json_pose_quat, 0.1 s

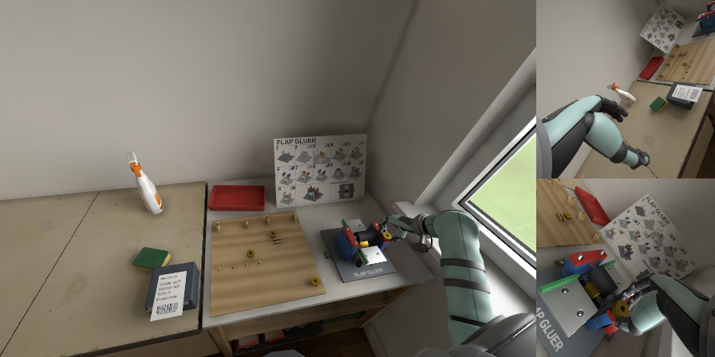R 316 -552 838, 0 0 -100, 100 1 0, 17, tips 6 25 104, 20 55 105, 3 54 105. L 358 379 1119, 0 0 -100, -87 50 0, 64, tips 13 -1 104, 17 -78 106, 3 -77 105. Base. Head -22 36. Camera 126 -33 1399, 69 -30 -66, -37 -93 4
{"right": {"position": [0.316, -0.552, 0.838], "rotation": [0.001, -0.704, -0.710, -0.001], "gripper": 0.017, "thumb": [0.006, 0.025, 0.104], "index": [0.020, 0.055, 0.105], "middle": [0.003, 0.054, 0.105]}, "left": {"position": [0.358, 0.379, 1.119], "rotation": [0.001, -0.501, 0.865, 0.001], "gripper": 0.064, "thumb": [0.013, -0.001, 0.104], "index": [0.017, -0.078, 0.106], "middle": [0.003, -0.077, 0.105]}, "base": [0.000, 0.000, 0.000], "head": [-0.383, 0.627]}

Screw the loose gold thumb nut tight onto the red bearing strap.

{"right": {"rotation": [0.001, -0.706, -0.709, 0.000], "gripper": 0.020, "thumb": [0.006, 0.023, 0.104], "index": [0.020, 0.058, 0.105], "middle": [0.003, 0.056, 0.105]}, "head": [-0.381, 0.628]}
